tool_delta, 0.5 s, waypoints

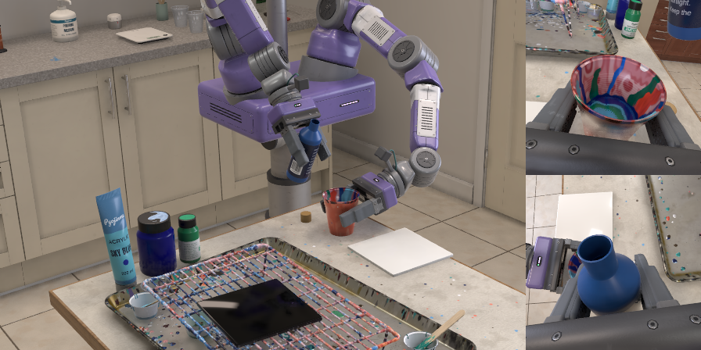R 77 643 1688, 37 77 -52, -78 -4 -62, 50. L 123 770 1687, -88 26 -40, -42 0 91, 74. Camera 819, -2 37 93, 100 4 0

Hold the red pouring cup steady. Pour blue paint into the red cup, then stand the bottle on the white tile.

R438456521509462494496 L500500500500500500499
